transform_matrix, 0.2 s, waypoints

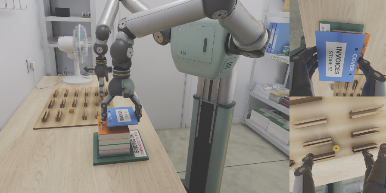R 349 -443 72, -6 -9 -99, -60 -79 11, 126, tips 0 -75 145, 23 102 130, 0 74 147, -23 102 129. L 565 14 132, 0 -1 -100, 85 -52 1, 99, tips 0 61 145, 23 -56 147, 0 -56 147, -23 -56 146. Base. Camera 1026 614 485, -65 -68 -34, -73 68 3
right matrix: 0.797 -0.601 -0.062 0.349 -0.604 -0.792 -0.085 -0.443 0.002 0.106 -0.994 0.072; gripper: 0.126; thumb: 0.000 -0.075 0.145; index: 0.023 0.102 0.130; middle: 0.000 0.074 0.147; ring: -0.023 0.102 0.129
left matrix: 0.520 0.854 0.002 0.565 0.854 -0.520 -0.008 0.014 -0.006 0.006 -1.000 0.132; gripper: 0.099; thumb: 0.000 0.061 0.145; index: 0.023 -0.056 0.147; middle: 0.000 -0.056 0.147; ring: -0.023 -0.056 0.146
base: 0.000 0.000 0.000

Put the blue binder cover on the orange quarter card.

right matrix: 0.794 -0.605 -0.062 0.350 -0.608 -0.790 -0.076 -0.443 -0.003 0.098 -0.995 0.073; gripper: 0.124; thumb: 0.000 -0.070 0.145; index: 0.023 0.103 0.129; middle: 0.000 0.069 0.147
left matrix: 0.521 0.853 0.006 0.569 0.853 -0.521 -0.008 0.012 -0.003 0.009 -1.000 0.131; gripper: 0.085; thumb: 0.000 0.049 0.147; index: 0.023 -0.048 0.148; middle: 0.000 -0.050 0.148; ring: -0.023 -0.050 0.147
